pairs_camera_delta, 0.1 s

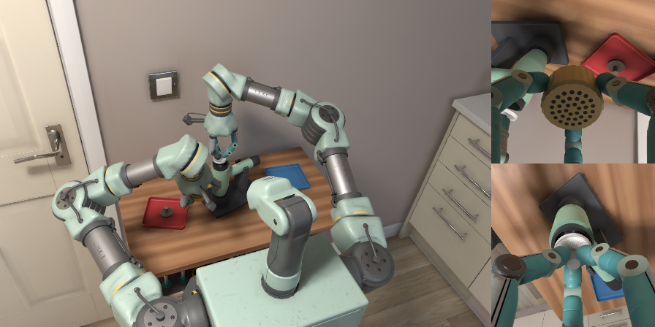R -74 -30 1234, -5 74 67, 50 -56 66, 6, tips 0 -11 146, 10 6 146, -9 5 146. L -131 72 1141, -2 37 93, -49 80 -33, 49, tips 0 32 146, 28 -16 146, -29 -17 146. Base. Camera 1821, 6 -75 -66

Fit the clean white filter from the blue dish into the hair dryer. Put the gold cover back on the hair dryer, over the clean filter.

R: position x=+1 y=+0 z=+0 rotation rx=+0.0 ry=+0.1 rz=+0.1 grip=-6 thumb thumb_x=+0 thumb_y=+10 thumb_z=-5 index index_x=-13 index_y=-7 index_z=-8 middle middle_x=+13 middle_y=-7 middle_z=-8 | L: position x=+1 y=+0 z=+1 grip=-14 thumb thumb_x=+0 thumb_y=-10 thumb_z=-3 index index_x=-12 index_y=+7 index_z=-4 middle middle_x=+13 middle_y=+8 middle_z=-4
